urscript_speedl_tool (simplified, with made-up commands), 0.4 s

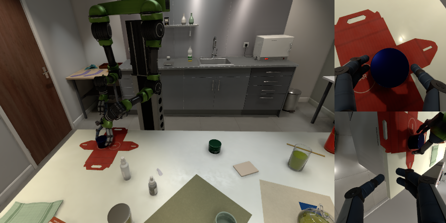R -505 608 1071, -2 76 -65, -3 -65 -76, 25, tips 0 -21 145, 12 21 147, -12 21 147. L -443 668 829, -29 85 -44, -83 0 56, 91, tips 0 55 145, 12 -54 147, -12 -54 147. Base. Camera 1605, -2 50 87, 100 5 0

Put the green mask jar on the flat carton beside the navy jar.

right: speedl(in_tool([0.000, 0.000, 0.000, 0.00, 0.00, 0.00]), a=5)
right: rq_move(205)
right: set_thumb([0.000, 0.000, 0.000])
right: set_index([0.000, 0.000, 0.000])
right: set_middle([0.000, 0.000, 0.000])
left: speedl(in_tool([-0.011, -0.022, -0.171, 0.07, 0.01, -0.08]), a=5)
left: rq_move(70)
left: set_thumb([0.000, 0.000, 0.000])
left: set_index([0.000, 0.000, 0.000])
left: set_middle([0.000, 0.000, 0.000])
set_base([0.000, 0.000, 0.000])
